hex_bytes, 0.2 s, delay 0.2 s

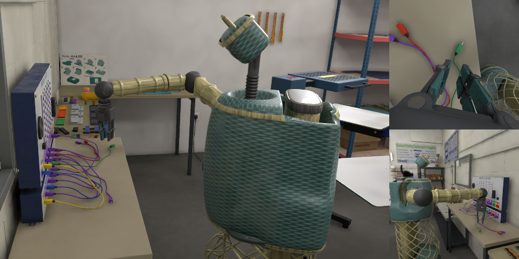R -398 617 1808, 4 100 6, 97 -3 -25, 24. Base. Camera 694, 2 30 95, 100 -5 0

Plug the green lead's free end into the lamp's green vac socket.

82D7F287B8087FA879C9C800800800
